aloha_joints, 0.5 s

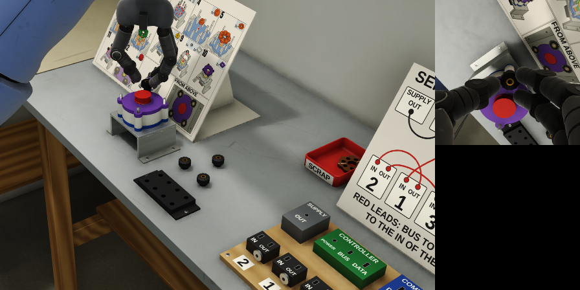R joints 137 13 -130 116 -47 30 -127, 651 6 136, 0 0 -100, 71 -70 0, 16, tips 0 -20 176, 15 19 178, -15 19 178. Torso joints 546. Camera -159 -977 832, 60 57 -56, 71 -70 5
[2.384, 0.224, -2.266, 2.023, -0.819, 0.518, -2.220, 0.11, 0.000, -0.020, 0.176, 0.015, 0.019, 0.178, -0.015, 0.019, 0.178, 0.546]

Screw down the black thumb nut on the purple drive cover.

[2.425, 0.191, -2.333, 2.029, -0.730, 0.532, -2.860, 0.04, 0.000, -0.015, 0.176, 0.015, 0.014, 0.178, -0.015, 0.013, 0.178, 0.546]
